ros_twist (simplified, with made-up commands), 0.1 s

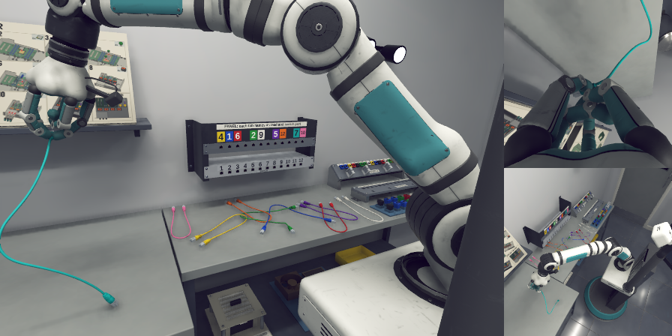R 497 587 1221, 22 32 -92, -18 94 28, 7, tips 0 -3 141, -14 5 114, 5 12 140, -9 16 142, 21 7 89. Base. Camera -142 447 1308, 87 -40 -27, -41 -91 2

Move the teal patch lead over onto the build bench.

twist: {linear: {x: 0.121, y: 0.015, z: -0.146}, angular: {x: 0.05, y: 0.13, z: -0.48}}
gripper: {position: 0.000}
thumb: {thumb_x: 0.000, thumb_y: 0.000, thumb_z: 0.000}
index: {index_x: 0.000, index_y: 0.000, index_z: 0.000}
middle: {middle_x: 0.000, middle_y: 0.000, middle_z: 0.000}
ring: {ring_x: 0.000, ring_y: 0.000, ring_z: 0.000}
little: {little_x: 0.000, little_y: 0.000, little_z: 0.000}
cmd_vel: {linear: {x: 0.000, y: 0.000}, angular: {z: 0.00}}
